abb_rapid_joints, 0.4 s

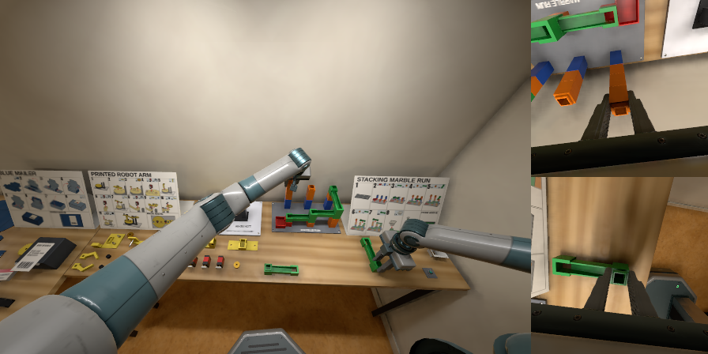R joints 45 76 -87 109 63 -55 -44, 390 -495 43, 0 0 -100, -100 8 0, 31. L joints 59 -12 -63 59 26 -83 54, 735 -167 190, 42 -4 -90, 9 100 0, 31. Torso joints 885. Base. Camera 138 -9 815, 72 -4 -69, -6 -100 0
T_ROB_R: MoveAbsJ [44.7,76.4,-87.4,109.4,62.7,-55.4,-44.0], vmax, fine, tool0;
T_ROB_R: g_MoveTo 31.0;
T_ROB_L: MoveAbsJ [58.8,-11.7,-63.0,59.0,25.9,-83.5,54.0], vmax, fine, tool0;
T_ROB_L: g_MoveTo 31.1;
Set_torso [884.8];
Set_base [0.0,0.0,0.0];

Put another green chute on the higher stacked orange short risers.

T_ROB_R: MoveAbsJ [46.4,78.6,-86.2,112.4,64.4,-58.0,-44.3], vmax, fine, tool0;
T_ROB_R: g_MoveTo 21.0;
T_ROB_L: MoveAbsJ [59.0,-11.9,-62.8,58.3,26.4,-83.6,53.6], vmax, fine, tool0;
T_ROB_L: g_MoveTo 45.1;
Set_base [0.0,-0.1,0.0];
